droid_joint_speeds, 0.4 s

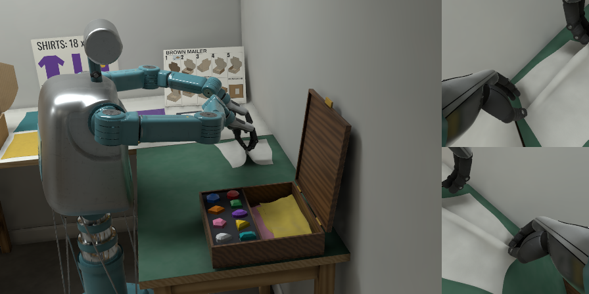R joints 90 9 -92 80 40 -84 91, 611 -21 64, 8 -2 -100, 96 -27 8, 0, tips 16 44 122, 21 56 124, 4 55 123. L joints 90 32 -90 77 61 -52 39, 662 160 60, 2 -1 -100, -97 26 -2, 30, tips 15 -24 124, 21 -70 125, 4 -70 125. Torso joints 269. Base. Camera -118 -1725 899, 31 86 -41, 93 -36 -5

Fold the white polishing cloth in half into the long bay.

[-0.01, 0.00, 0.00, -0.01, -0.01, 0.01, 0.00, 1.00, 0.000, 0.000, 0.000, 0.000, 0.000, 0.000, 0.000, 0.000, 0.000, -0.07, -0.04, -0.01, -0.06, -0.04, 0.04, 0.02, 0.58, 0.000, 0.007, 0.000, 0.000, -0.007, 0.000, 0.000, -0.007, 0.000, 0.000, 0.000, 0.000, 0.000]
